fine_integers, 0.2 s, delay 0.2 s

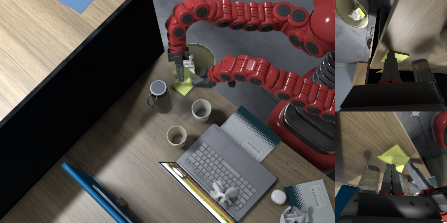R 510 -532 803, 36 35 -87, -71 70 -1, 1. L 479 -483 772, 28 -51 -82, 88 48 0, 0. Camera 924 -24 2245, -18 -29 -94, -67 73 -10
51028,-53163,80291,-10186,24395,2652,147,47912,-48344,77247,13112,22230,-4192,0

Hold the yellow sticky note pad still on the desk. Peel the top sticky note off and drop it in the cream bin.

49766,-53637,81742,-10177,24416,2715,0,47954,-48304,76926,13128,22275,-4142,35
